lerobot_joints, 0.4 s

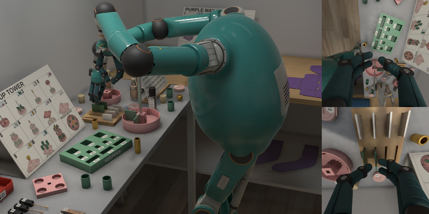R joints 96 15 -74 59 75 -81 -26, 561 65 81, 17 -1 -99, -1 100 -1, 13, tips 0 -16 145, 12 14 146, -12 14 146. L joints 80 98 -40 122 -65 103 50, 339 332 304, -1 0 -100, 100 -1 -1, 12, tips 0 15 145, 12 -14 146, -12 -14 146. Torso joints 467. Base. Camera -414 1702 914, 35 -84 -42, -93 -37 -4
{"right_j1.pos": 96.0, "right_j2.pos": 14.8, "right_j3.pos": -74.4, "right_j4.pos": 58.7, "right_j5.pos": 75.4, "right_j6.pos": -81.3, "right_j7.pos": -26.3, "right_grip.pos": 10, "right_thumb_x.pos": 0.0, "right_thumb_y.pos": -15.9, "right_thumb_z.pos": 145.4, "right_index_x.pos": 11.5, "right_index_y.pos": 14.4, "right_index_z.pos": 146.4, "right_middle_x.pos": -11.5, "right_middle_y.pos": 14.4, "right_middle_z.pos": 146.4, "left_j1.pos": 80.1, "left_j2.pos": 97.7, "left_j3.pos": -40.3, "left_j4.pos": 122.1, "left_j5.pos": -65.2, "left_j6.pos": 103.4, "left_j7.pos": 50.2, "left_grip.pos": 10, "left_thumb_x.pos": 0.0, "left_thumb_y.pos": 15.4, "left_thumb_z.pos": 145.4, "left_index_x.pos": 11.5, "left_index_y.pos": -13.9, "left_index_z.pos": 146.2, "left_middle_x.pos": -11.5, "left_middle_y.pos": -14.0, "left_middle_z.pos": 146.3, "t1.pos": 467.1, "forward.pos": 0.0, "left.pos": 0.0, "turn_left.pos": 0.0}

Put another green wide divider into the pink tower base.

{"right_j1.pos": 93.7, "right_j2.pos": 13.4, "right_j3.pos": -75.1, "right_j4.pos": 56.8, "right_j5.pos": 74.0, "right_j6.pos": -78.8, "right_j7.pos": -27.3, "right_grip.pos": 11, "right_thumb_x.pos": 0.0, "right_thumb_y.pos": -15.9, "right_thumb_z.pos": 145.5, "right_index_x.pos": 11.5, "right_index_y.pos": 14.7, "right_index_z.pos": 146.1, "right_middle_x.pos": -11.5, "right_middle_y.pos": 14.7, "right_middle_z.pos": 146.1, "left_j1.pos": 80.1, "left_j2.pos": 97.8, "left_j3.pos": -40.3, "left_j4.pos": 122.1, "left_j5.pos": -65.1, "left_j6.pos": 103.3, "left_j7.pos": 50.2, "left_grip.pos": 10, "left_thumb_x.pos": 0.0, "left_thumb_y.pos": 15.7, "left_thumb_z.pos": 145.5, "left_index_x.pos": 11.5, "left_index_y.pos": -13.3, "left_index_z.pos": 145.9, "left_middle_x.pos": -11.5, "left_middle_y.pos": -13.4, "left_middle_z.pos": 146.0, "t1.pos": 467.2, "forward.pos": -0.1, "left.pos": 0.0, "turn_left.pos": 0.0}
